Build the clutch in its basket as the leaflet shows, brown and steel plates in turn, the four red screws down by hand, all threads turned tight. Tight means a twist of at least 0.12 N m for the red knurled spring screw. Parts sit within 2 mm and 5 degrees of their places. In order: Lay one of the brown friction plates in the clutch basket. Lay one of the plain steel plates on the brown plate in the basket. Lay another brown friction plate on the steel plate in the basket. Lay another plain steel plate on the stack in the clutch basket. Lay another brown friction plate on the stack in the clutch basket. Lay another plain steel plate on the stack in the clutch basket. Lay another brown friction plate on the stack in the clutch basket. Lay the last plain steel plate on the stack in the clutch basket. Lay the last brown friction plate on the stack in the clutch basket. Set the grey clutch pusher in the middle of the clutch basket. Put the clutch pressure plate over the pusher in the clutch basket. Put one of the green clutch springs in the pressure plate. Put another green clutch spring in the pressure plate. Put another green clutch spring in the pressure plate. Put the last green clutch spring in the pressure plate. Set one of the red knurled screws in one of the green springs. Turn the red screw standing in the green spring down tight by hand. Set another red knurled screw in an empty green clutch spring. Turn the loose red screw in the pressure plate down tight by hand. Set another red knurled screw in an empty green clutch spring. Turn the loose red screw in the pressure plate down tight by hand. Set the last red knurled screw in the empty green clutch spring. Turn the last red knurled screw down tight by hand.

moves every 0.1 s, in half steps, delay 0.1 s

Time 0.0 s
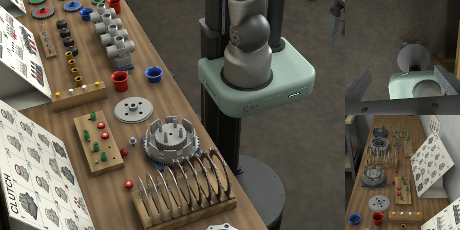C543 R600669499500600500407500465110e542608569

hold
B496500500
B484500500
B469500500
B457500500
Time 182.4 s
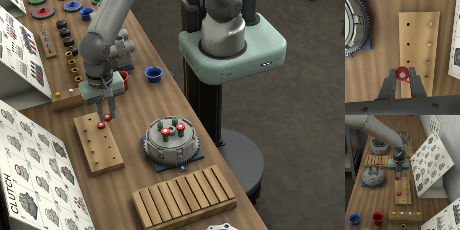C543 R447728500499600500419499441021e494622564

R571476490501390499500
R577488490499390499500
R577496490499390499500
R579500489500390500500e506492513
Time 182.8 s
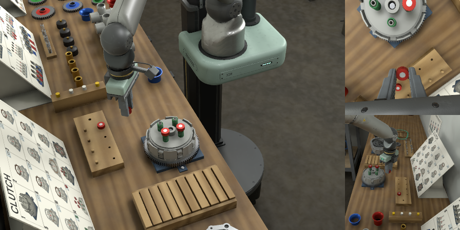C543 R466723498500600500503500400021e498618569

R576504489500392500500
R569510490500392500500
R544520493500392500500
R520528498501398499500
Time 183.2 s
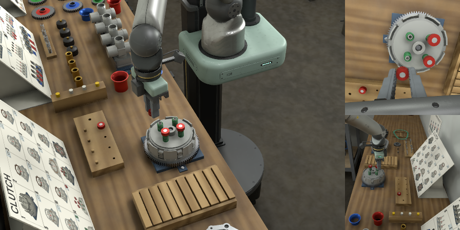C543 R479725496499600500570501428021e497618570

R504518499500438497500
R501506499499480499500
hold
hold
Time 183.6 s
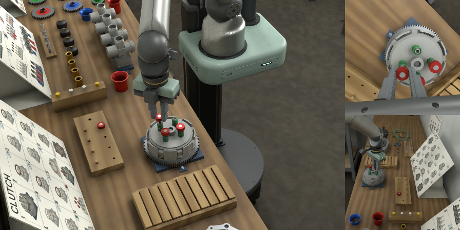C543 R481728496500600500592500460021e494619570

R500506500
R500514500
R499516501
R499512501500508500500
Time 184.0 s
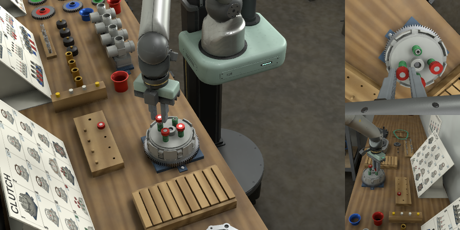C543 R481730496500600500591500460021e494620569

R500508500500550500500
R500502500500594500500
R500502500500612500500
R500502500500614500500
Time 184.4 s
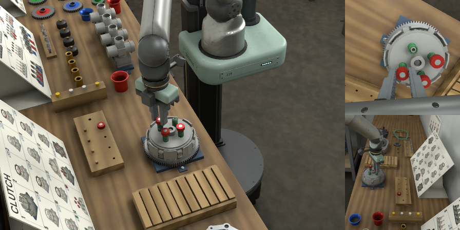C543 R481731496500600500562500422021e498619567

R500502500500614500500
R500502500500616500500
R500502500500616500500
R500502500500614500500
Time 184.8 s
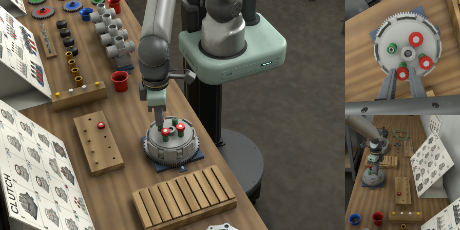C543 R481731496500600500478500402021e504618564

R500502500500614500500e513500491
R500502500500616500500
R500502500500616500500
R500502500500614500500
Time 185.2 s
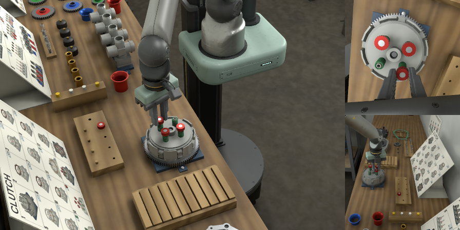C543 R481731496500600500410500456021e508617562

R500502500500614500500
R500502500500616500500
R500502500500616500500
R500502500500614500500
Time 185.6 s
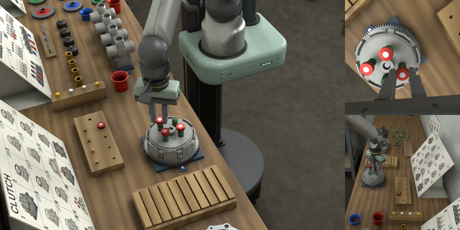C543 R481731496500600500409500542021e513617560

R500502500500614500500
R500502500500614500500
R500502500500614500500
R500502500500616500500
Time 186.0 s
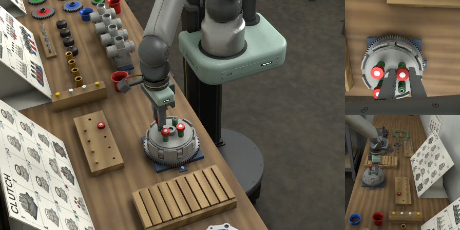C543 R481731496500600500485500599021e517617557

R500502500500616500500
R500502500500614500500e513502491
R500502500500614500500
R500502500500616500500
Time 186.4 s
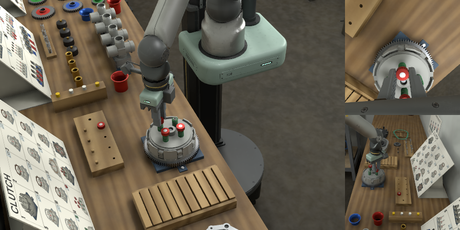C543 R481731496500600500559500581021e521618555

R500502500500616500500
R499502499500614500500
R499502499500614500500
R499502499500610500500
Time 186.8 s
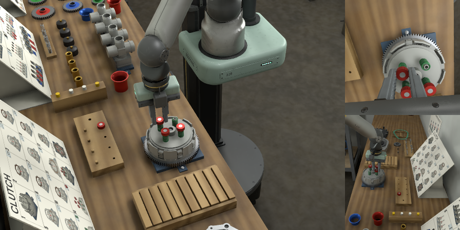C543 R481731496500600500600500505021e527619552

R499502499500590500500
R500502500500568500500
R500502500500560500500e531512481
R499502501500554500500e557526462
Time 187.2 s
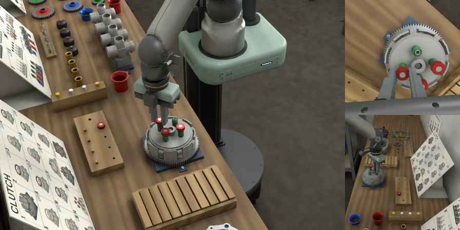C543 R481731496500600500583500443021e532621549

R500502500501532501500
Re519512486
R499500499
hold
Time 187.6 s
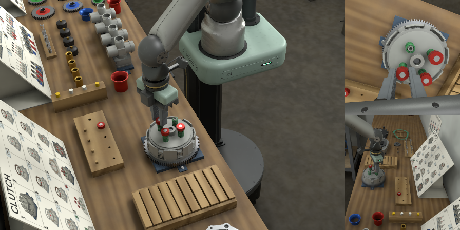C543 R481731496500600500569500428021e539624545

R499500499500500500510
R499500499500500500509
hold
hold
